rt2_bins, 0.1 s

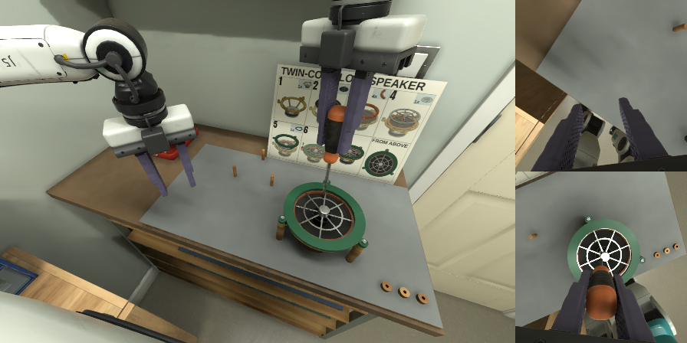R 447 -33 277, -6 -10 -99, -57 -81 12, 29. L 380 266 150, 0 0 -100, 66 -75 0, 49. Base. Head 15 45. Camera 149 21 477, 68 18 -71, 26 -97 0

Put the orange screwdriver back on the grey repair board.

0 126 129 127 121 130 168 217 128 128 128 128 128 128 158 128 128 128 128 128
